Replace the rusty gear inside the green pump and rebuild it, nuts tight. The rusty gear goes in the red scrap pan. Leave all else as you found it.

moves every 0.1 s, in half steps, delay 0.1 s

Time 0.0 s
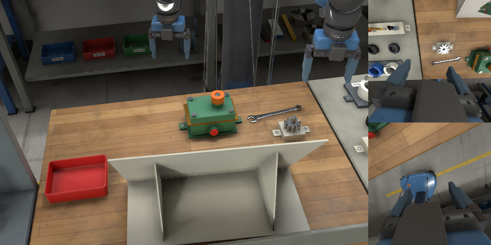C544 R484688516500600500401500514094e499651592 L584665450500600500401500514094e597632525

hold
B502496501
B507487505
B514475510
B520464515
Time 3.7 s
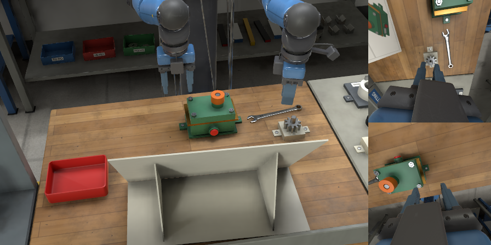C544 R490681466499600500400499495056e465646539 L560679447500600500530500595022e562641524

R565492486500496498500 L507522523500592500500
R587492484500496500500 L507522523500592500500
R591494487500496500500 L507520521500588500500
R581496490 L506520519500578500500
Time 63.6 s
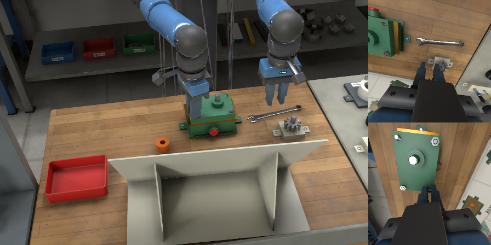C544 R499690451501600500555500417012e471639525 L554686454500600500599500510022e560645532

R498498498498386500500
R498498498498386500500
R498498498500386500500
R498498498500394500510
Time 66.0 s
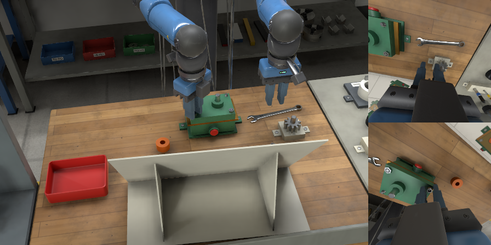C544 R499690450500600500416500446020e471639525 L554686454500600500599500510022e560645532

R500498500500614500500
R500498502500614500500
R500500500500614500500
R500500500500614500500
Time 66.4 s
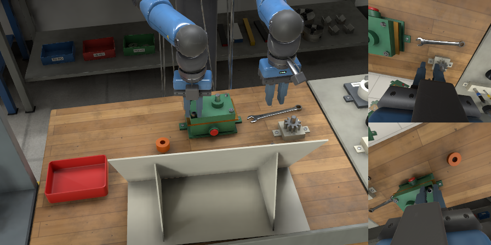C544 R499690450500600500405500530020e471639525 L554686454500600500599500510022e560645532

R500498500500614500500
R500498500500614500500
R500500500500614500500
R498500502500614500500
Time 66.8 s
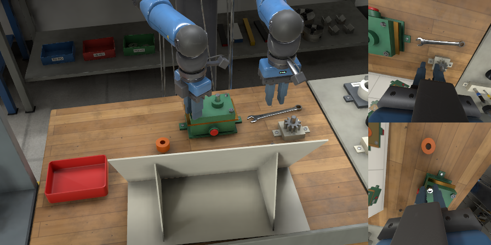C544 R499690450500600500452500588020e471639525 L554686454500600500599500510022e560645532

R500500500500614500500
R500500500500606500480
R500498500500566500500
hold
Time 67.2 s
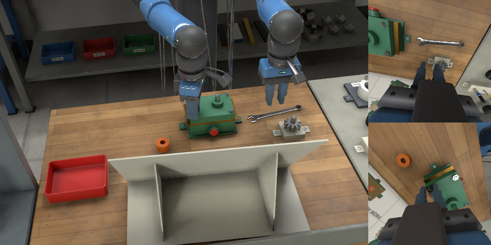C544 R499690450500600501532499595016e471639525 L554686454500600500599500510022e560645532

hold
hold
R500500500498500500500
hold
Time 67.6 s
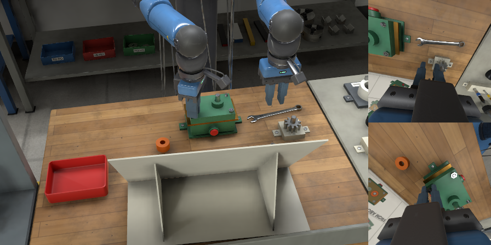C544 R499690451500600500533500594012e471639525 L554686454500600500599500510022e560645532

hold
R500500500500454500500
R500500500500408500500
R500500500500394500500
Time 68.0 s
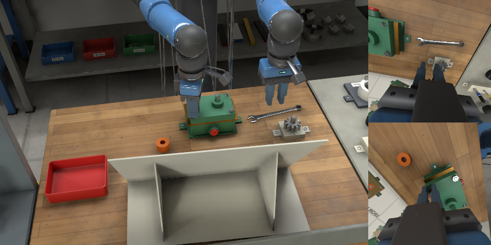C544 R499690451500600500510500600012e471639525 L554686454500600500599500510022e560645532

R500500500500394500500
R500500500500392500500
R500500500500392500500
R500500500500392500500
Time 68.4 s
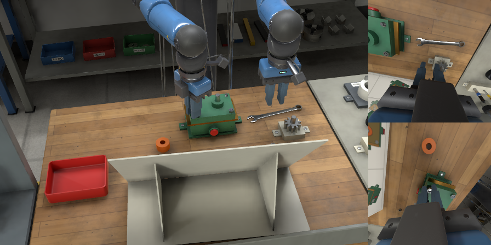C544 R499690450500600500434500575012e471639525 L554686454500600500599500510022e560645532

R500500500500392500500
R498500500500392500500
R498500500500392502500
R498500500500394502500
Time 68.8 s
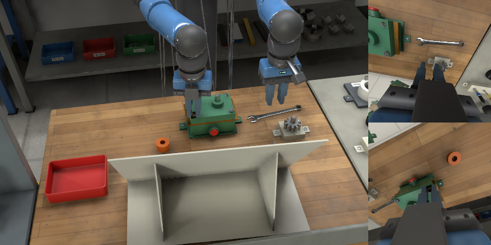C544 R499690450500600500400500502012e471639525 L554686454500600500599500511022e560645532

R498500500500392500500
R498500500500392500500
R498500500500392500500
R498498500500392500500
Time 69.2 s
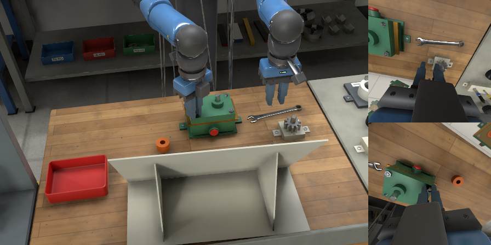C544 R499690450500600500430500428012e471639525 L554686454500600500599500511022e560645532

R498498500500394500500
R498498500498394500500
R498498500498392500500
R498498500500392502500
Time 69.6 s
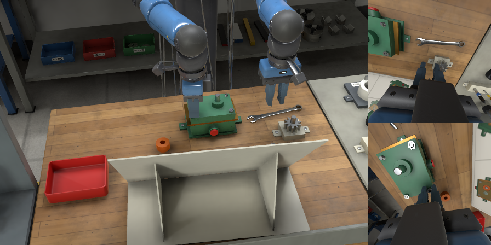C544 R499690451501600500505500400012e471639525 L554686454500600500599500510022e560645532

R498496498500392502500
R498496498500392500500
R498494498498400500500
R498496498498438500500
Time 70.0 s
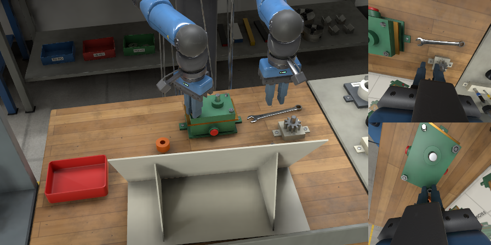C544 R499690451500600500582500442012e471639525 L554686454500600500599500510022e560645532

R498498498
hold
R500498500500500500500
hold
hold
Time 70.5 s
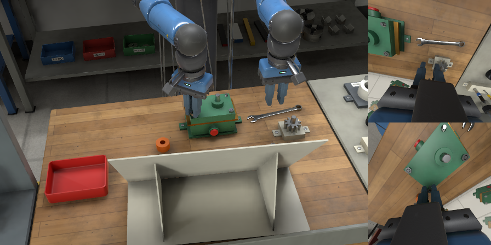C544 R499689450500600500587500450012e471639525 L554686454500600500599500510022e560645532

R500488502 L490498501
R500478502500502500500 L478498501
R494476499500512500500 L460500499
R485482496500528500500 L441500497500502500500
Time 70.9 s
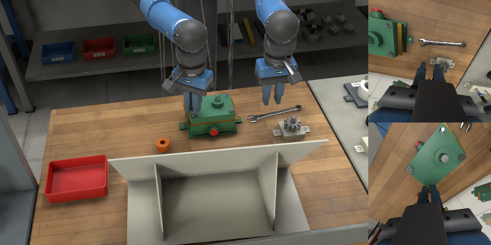C544 R498686450500600500585500447012e471639525 L549686454500600499599500511022e559645532

R473498491500550500500 L423500495
R462514486500572500500 L413500494
R456522483500586500500 L419498496
R452524484500592500500 L433498496
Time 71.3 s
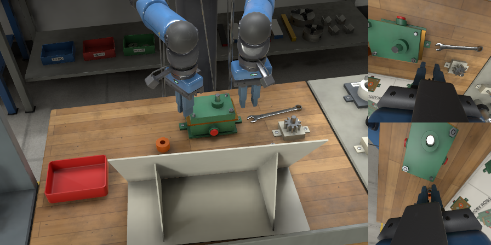C544 R491688448500600500548500412012e468639524 L532686453500600500600500510022e553643529

R452524484500594500500 L453500497
R452524484500596500500 L474498499
R452524484500596500500 L490500501
R454522483498596500500
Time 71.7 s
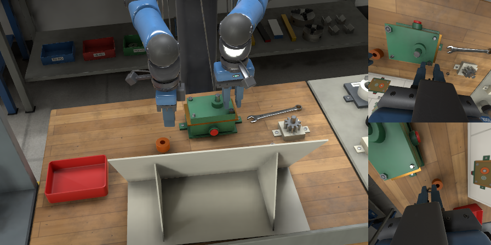C544 R480693444500600500477500403012e464639522 L525686453500600500600500510022e550642528

R454522483498594502500
R452524484500594500500
R452524484500596500500
R452524486500594500500
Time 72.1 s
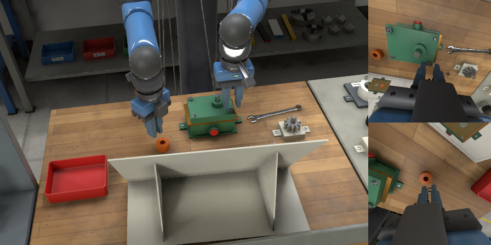C544 R469699441500600500418500443012e460638520 L525686453500600500600500510022e550642528

R458522487500582500500
R466522488500566500500
R481530492498540500500
R492538499498516500500
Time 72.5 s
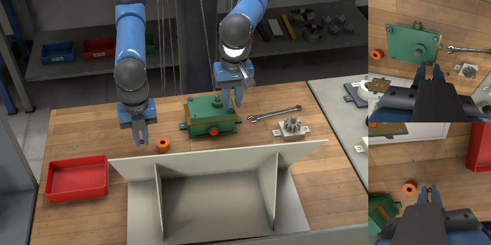C544 R462704438500600500401500487012e458637518 L525686453500600500600500510022e550642528

R498532500500506502500
R500520500
R502508500
hold
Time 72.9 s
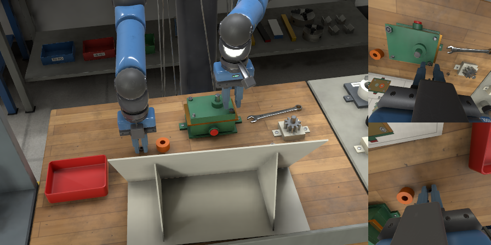C544 R462710438499600500400499491012e458636516 L525686453500600500600500510022e550642528

hold
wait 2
L500506500
L500514500502500498500
L500520500
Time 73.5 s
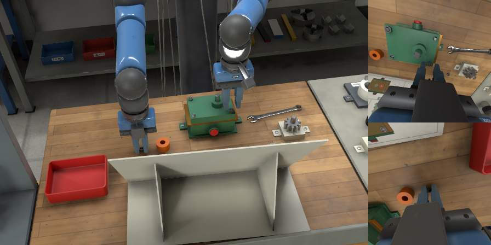C544 R462710438499600500400499491012e458636516 L525687453500600500600500510022e550642528

L498520500
L500514500
L500510500
hold
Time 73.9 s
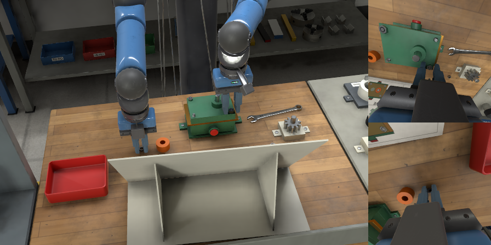C544 R462710438499600500400499491012e458636516 L525691453501600500600499510022e550642528

R500500500
R500500500500500498510 L500498502500500500478
hold
L500500500
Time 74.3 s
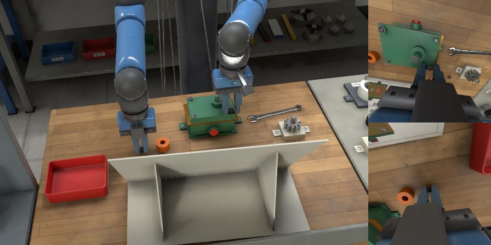C544 R462710438500600500400500491018e458636516 L525691453501600500600499510022e550642528

hold
hold
hold
hold
hold
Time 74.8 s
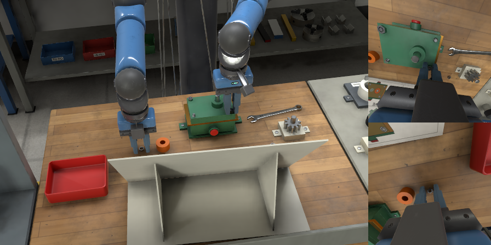C544 R462710438500600500400500491022e458636516 L525691453501600501600499510012e550642528

R500488500 L500498500498452502500
R500474500500502500500 L500498500498404500500
R502464504500518500500 L500498500500388500500
R505460507500538502500 L498498500500386500500
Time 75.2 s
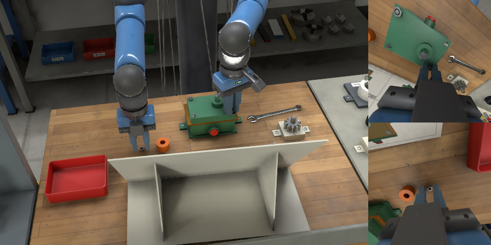C544 R462705438500600500400500497022e458637518 L525691453500600500578500562012e550642528

R507464509500564502500 L498498500500386500500
R512470513500586500500 L498498500500386500500
R512472515500594500500 L500498500500386500500
R512474515500596500500 L500498500500386500500
